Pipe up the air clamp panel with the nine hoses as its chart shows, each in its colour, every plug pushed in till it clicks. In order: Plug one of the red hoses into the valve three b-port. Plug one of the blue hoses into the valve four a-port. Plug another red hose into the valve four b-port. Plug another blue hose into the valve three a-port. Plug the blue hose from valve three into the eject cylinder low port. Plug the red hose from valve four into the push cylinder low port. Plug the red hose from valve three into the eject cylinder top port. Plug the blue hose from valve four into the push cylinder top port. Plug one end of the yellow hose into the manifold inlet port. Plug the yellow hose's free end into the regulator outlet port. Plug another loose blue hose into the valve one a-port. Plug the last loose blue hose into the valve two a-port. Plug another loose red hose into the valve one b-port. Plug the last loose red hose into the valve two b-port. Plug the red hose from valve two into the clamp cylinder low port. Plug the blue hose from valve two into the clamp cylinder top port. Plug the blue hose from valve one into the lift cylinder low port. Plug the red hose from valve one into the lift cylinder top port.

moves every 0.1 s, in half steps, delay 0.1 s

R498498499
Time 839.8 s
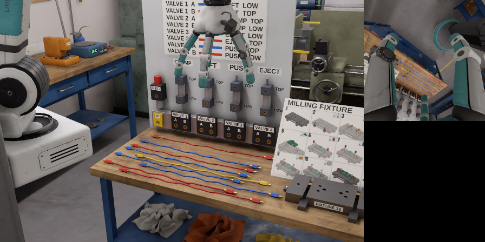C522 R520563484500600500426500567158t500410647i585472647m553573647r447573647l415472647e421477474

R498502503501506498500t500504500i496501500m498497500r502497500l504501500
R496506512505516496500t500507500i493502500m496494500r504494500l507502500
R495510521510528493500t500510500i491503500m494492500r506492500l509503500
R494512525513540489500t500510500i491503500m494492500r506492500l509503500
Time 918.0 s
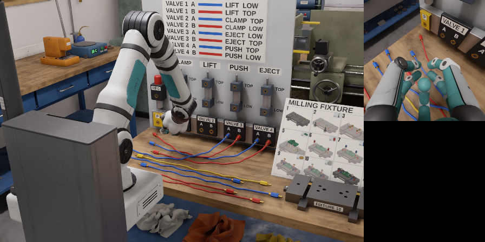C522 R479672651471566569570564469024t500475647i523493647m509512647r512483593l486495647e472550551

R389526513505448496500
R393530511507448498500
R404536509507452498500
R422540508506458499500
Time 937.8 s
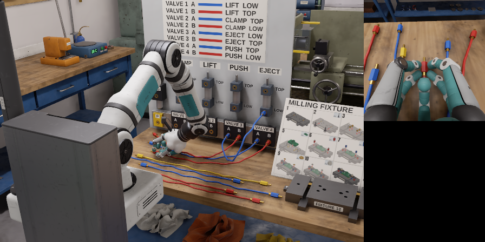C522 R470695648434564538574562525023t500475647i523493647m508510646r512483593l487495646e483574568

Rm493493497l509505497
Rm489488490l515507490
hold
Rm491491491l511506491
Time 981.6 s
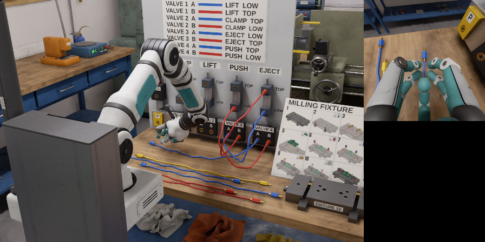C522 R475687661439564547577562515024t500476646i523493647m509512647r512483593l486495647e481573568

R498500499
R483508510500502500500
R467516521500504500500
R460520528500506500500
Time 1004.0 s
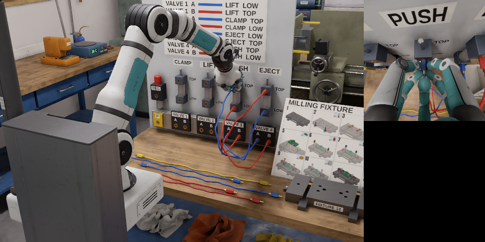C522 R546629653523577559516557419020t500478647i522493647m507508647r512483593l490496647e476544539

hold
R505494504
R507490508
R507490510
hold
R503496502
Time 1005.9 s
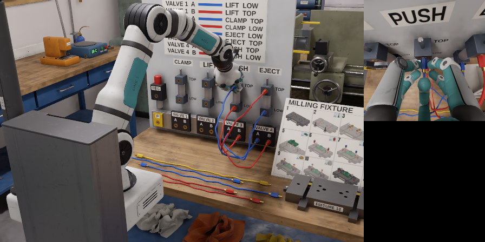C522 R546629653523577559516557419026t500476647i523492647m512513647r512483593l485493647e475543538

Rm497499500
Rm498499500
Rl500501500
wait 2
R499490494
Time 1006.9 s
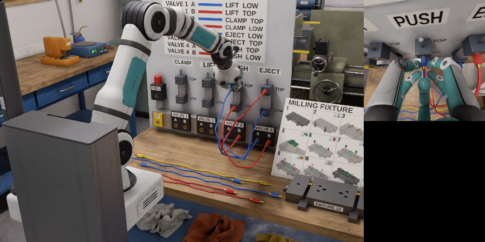C522 R545624650523577559517557419024t500476647i524492647m509512647r512483593l486495647e474542536

R446516468490470497500
R431538472487458498500
R425546477487452498500
R421554482488450499500
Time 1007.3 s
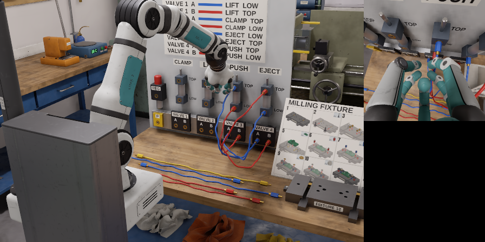C522 R533628644511581557537550422024t500476647i524492647m509512647r512483593l486496647e471539532

R419556483490448500500
R419556483494448501500
R419556483496448502500
R420560484499448504500
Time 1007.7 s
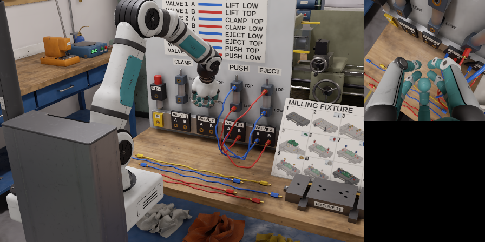C522 R515641641491585552564545438024t500476647i524492647m509511647r512483593l486496647e470539533

R419562485502448504500
R419564485505448506500
R416564486507448508500
R419568485511450508500
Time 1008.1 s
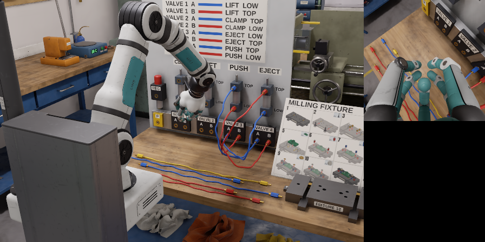C522 R497655638469583546581548467024t500476647i524492647m509511647r512483593l486496647e472542538

R419570485513450509500
R421574487516452512500
R424578489519454511500
R432580488521458513500
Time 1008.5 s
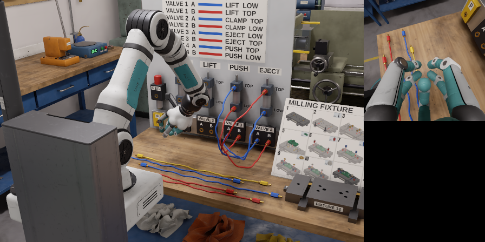C522 R479670635448576539583556502024t500476647i524492647m509512647r512483593l486496647e475548547

R444574489521466513500
R464560491514478508500
R480542493506488505500
R492520497
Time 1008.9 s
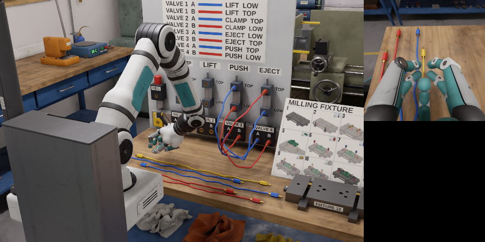C522 R468685634435568535576559526024t500476647i524492647m509512647r512483593l486496647e479559558

R500506497
hold
hold
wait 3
R501496498
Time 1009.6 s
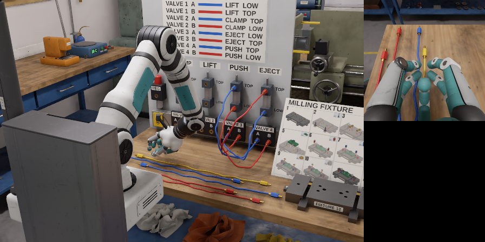C522 R467687634434567534575560527024t500476647i524492647m509512647r512483593l486496647e480562560

hold
R501498498
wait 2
R479504509
R459512519
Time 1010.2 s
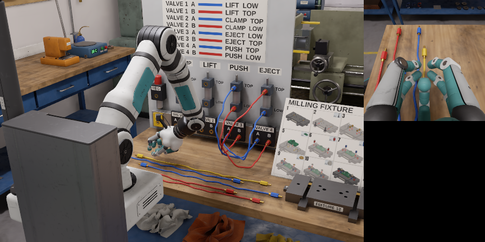C522 R467687634434567534575560527024t500476647i524492647m509512647r512483593l486496647e480562560

R448516527
R452516525
R464518516
R480518507
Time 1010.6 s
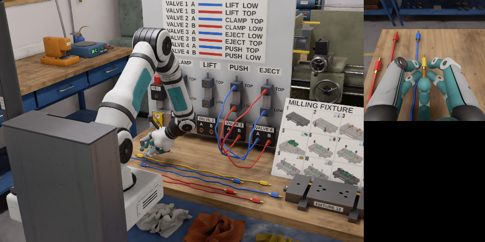C522 R458690639434567534575560527024t500476647i524492647m509512647r512483593l486496647e476564564

R495512504
R502506504
R507504510
R510502517
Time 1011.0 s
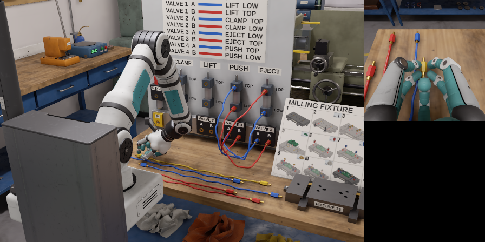C522 R455693641434567534575560527024t500476647i524492647m509512647r512483593l486496647e475567567

R511502518
R511502518l501501500
R507502510
Rl500503500
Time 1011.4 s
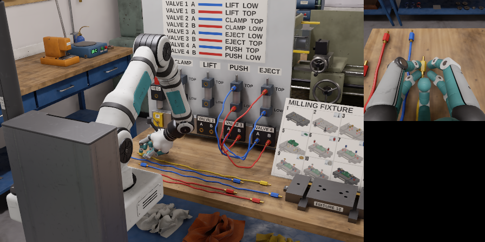C522 R457694645434567534575560527024t500476647i524492647m509512647r512483593l487495647e476569568

hold
Rl500501500
Rl500499500
Rl499498500
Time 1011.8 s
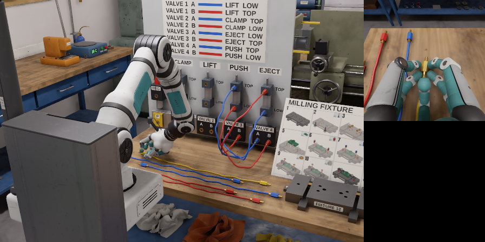C522 R458694646434567534575560527024t500476647i524492647m509512647r512483593l487497647e476570569

R497498498502514504500l500499500
R495498496505526506500
R498502493504520505500
R501504496
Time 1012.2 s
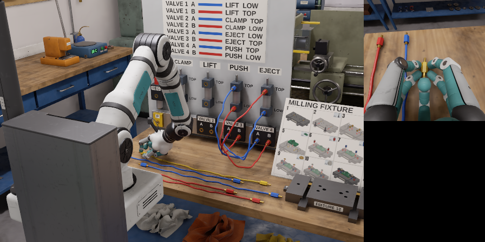C522 R457694646437565543576562520024t500476647i524492647m509512647r512483593l487495647e476568568

hold
Rm499501500l499501500
Rm498502501l498503500
Rm498504501l497504500
Rm491493497l509507497
Rm488488490l515507490
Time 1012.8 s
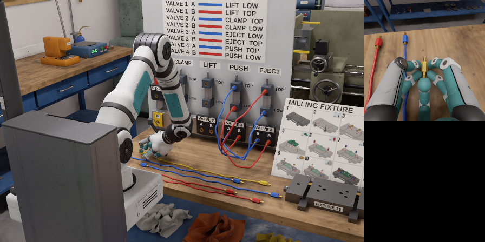C522 R457695646437564544576562519023t500476647i524492647m508510646r512483593l487495646e476568568

Rl513506491
Rm491492491l510506492
Rm491493493l509507493
Rm491494493
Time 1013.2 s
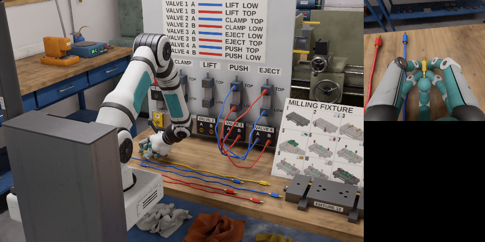C522 R457695646437564544576562519021t500476647i524492647m507507645r512483593l490496645e476569568

hold
Rl509506494
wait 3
R501496498
R501494498
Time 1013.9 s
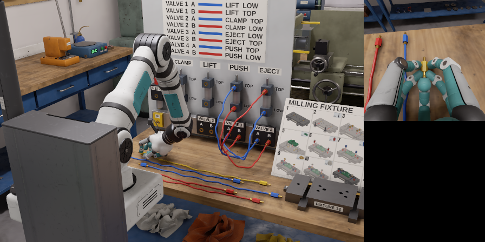C522 R457695646437564543576562519021t500476647i524492647m507508645r512483593l490496645e476569568

hold
R501494496
R501492496
R500484497
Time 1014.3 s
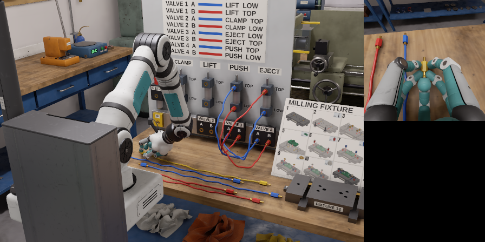C522 R457695646437564543576562519021t500476647i524492647m507508645r512483593l490496645e476568568

R501478498
R501472498
R501470498
R500478497
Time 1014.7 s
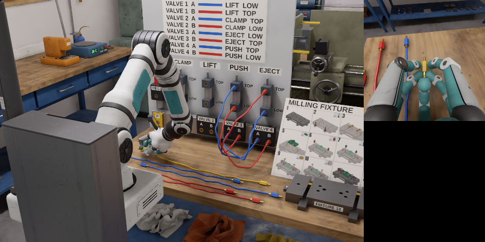C522 R457691646437564544576562519021t500476647i524492647m507508645r512483593l490497645e475566566

hold
hold
hold
R483496510503496500500
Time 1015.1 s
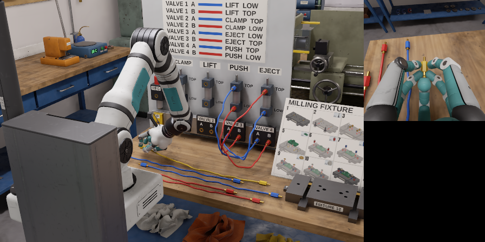C522 R457688646437564543576562519021t500476647i524492647m507508645r512483593l490497645e474564565

R462494524504492498500
R439494542507486498500
R424490556510484497500
R416490560511484495500
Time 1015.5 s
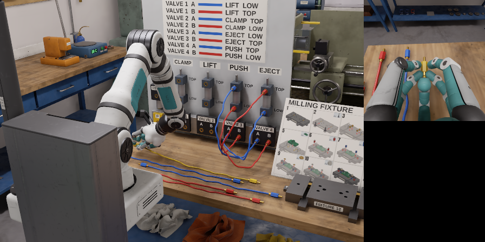C522 R447687653435564541575560527021t500476647i524492647m506508645r512483593l490497645e471565567

R414488561509488494500
R415488559509492494500
R416488560508496496500
R418486561506500495500
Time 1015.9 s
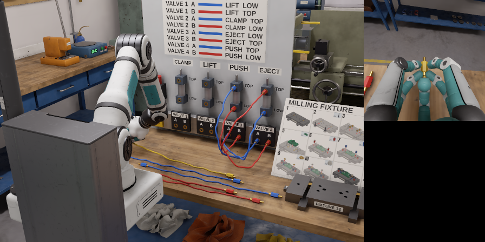C522 R429686666434564539575555537021t500476647i524492647m506508645r512483593l490497645e461569573

R418486561506504495500
R417484563505512496500
R420484563502520497500
R433482558500528497500
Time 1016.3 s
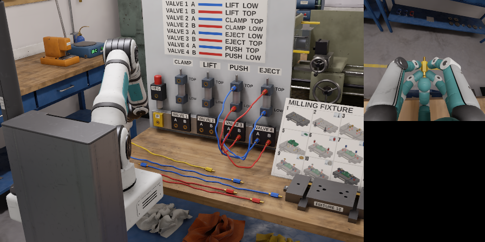C522 R411683680438565544579552534021t500476647i524492647m506508645r512483593l490497645e450573576

R452482549498534499500
R471484536496538499500
R488488523494540501500
R501488516493540502500
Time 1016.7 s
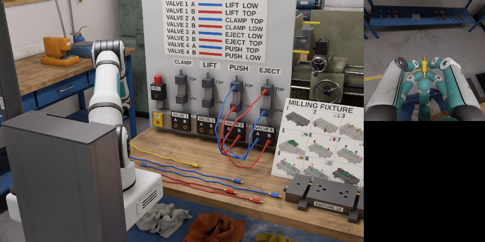C522 R401681690451567556585551513021t500476647i524492647m506508645r512483593l490497645e441574577

R513490509493538502500
R518492506494538501500
R526492502494538501500
R531492498493538502500
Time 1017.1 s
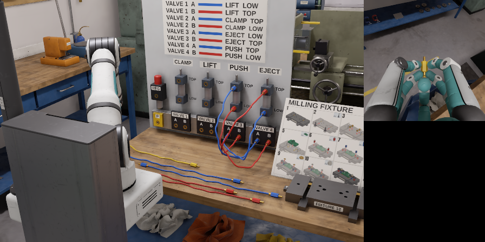C522 R405679693467569564584553486021t500476647i524492647m506508645r512483593l490497645e437571575

R535494496495538504500
R540496492496540502500
R546496491497540500500
R551498491499538502500
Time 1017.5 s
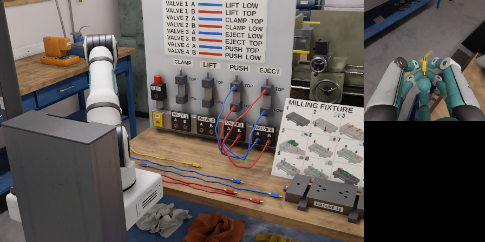C522 R413679693485571568575554461021t500476647i524492647m506508645r512483593l490497645e435569573

R554500490498538503500
R558500488500538503500
R562500486502538501500
R568500488502538501500
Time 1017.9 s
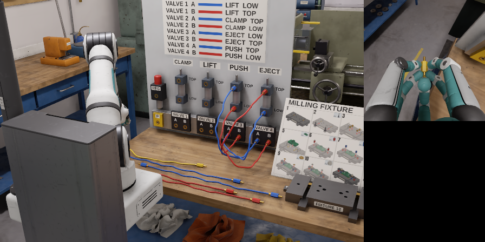C522 R425679692503572570560555442021t500476647i524492647m506508645r512483593l490497645e436567572

R573502489502540501500
R578504492502538501500
R581506495504538501500
R584506497504534501500
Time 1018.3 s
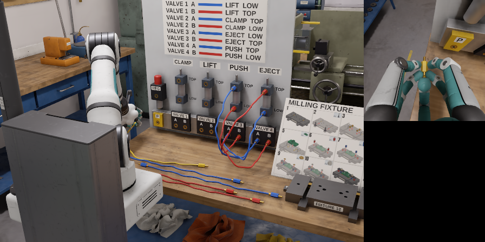C522 R442680691521571567540556428021t500476647i524492647m506508645r512483593l490497645e438567572

R580506499503528500500
R563504502503518500500
R543504502503510500500
R522500501
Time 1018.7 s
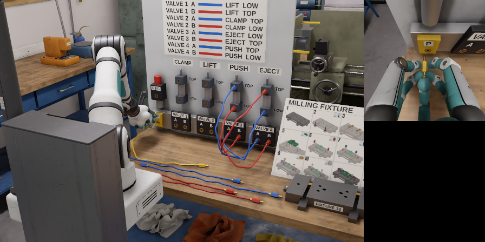C522 R457682691532570564527558423021t500476647i524492647m506508645r512483593l490497645e442570574

R509498501
hold
hold
hold
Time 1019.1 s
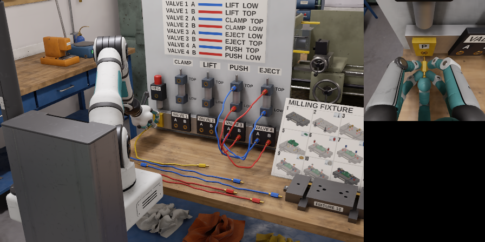C522 R459682692533569564526558423021t500476647i524492647m506508645r512483593l490497645e443571575

R505496506
R510496517
R509500514
R504502505
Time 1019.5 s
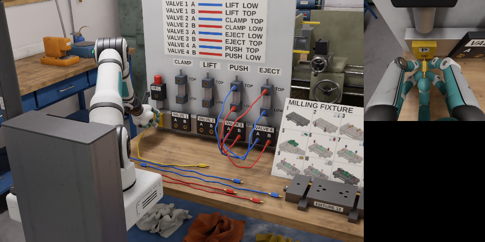C522 R460682694533569564526558423021t500476647i524492647m506508645r512483593l490497645e443572576

R503502500
R503502500500500500500
R502500501
R502498501
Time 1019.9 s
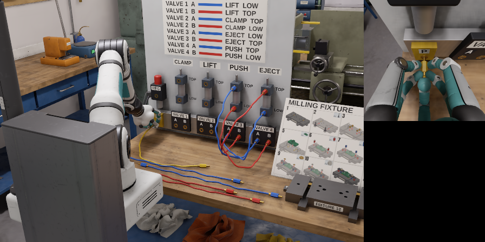C522 R460683695533569564526558423021t500476647i524492647m506508645r512483593l490497645e444573577

R503494502
R505494504
hold
hold
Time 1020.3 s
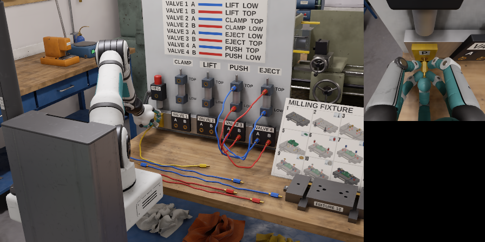C522 R461682696533570564526558423022t500476647i524492647m506509645r512483593l489498645e444574577

hold
R505494506
R509492511
R511490515
R511492513
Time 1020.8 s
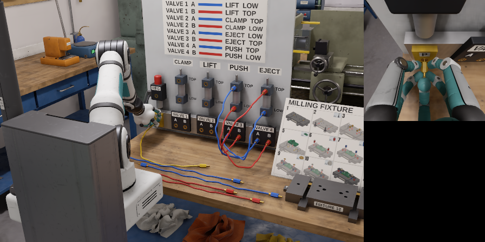C522 R461682697533570564526558423022t500476647i524492647m505510645r512483593l489499645e444574577

R511490515m494489493l512501494
R513492517
R513492517m495488493l512501494
hold
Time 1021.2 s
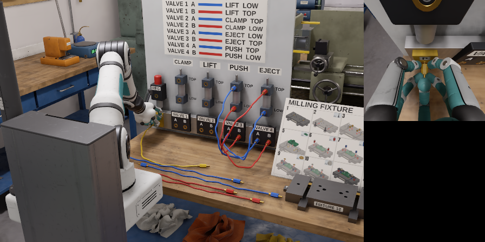C522 R462681698533570563526558423024t500476647i524492647m502514645r512483593l487502645e444575577

R512494514
hold
hold
R511496513
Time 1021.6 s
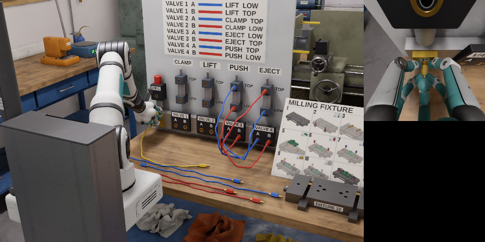C522 R462680699533570563526557422025t500476647i524492647m501516645r512483593l485504645e445575578

hold
R512500511
R516502509
R516500509
R513496509
